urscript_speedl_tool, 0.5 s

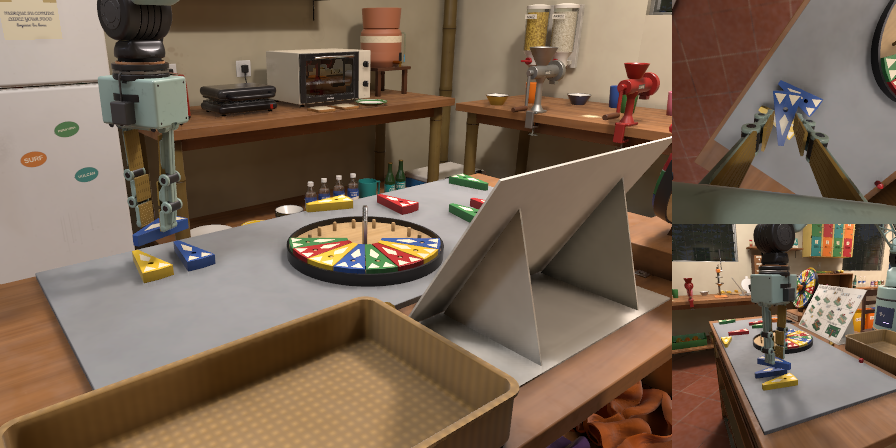R -325 319 938, -2 100 1, 91 2 -40, 39. Base. Camera 431, 0 34 94, 100 1 0

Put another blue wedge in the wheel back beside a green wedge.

speedl(in_tool([0.138, 0.185, -0.001, 0.00, 0.00, -1.35]), a=5)
rq_move(215)
set_base([0.000, 0.000, 0.000])
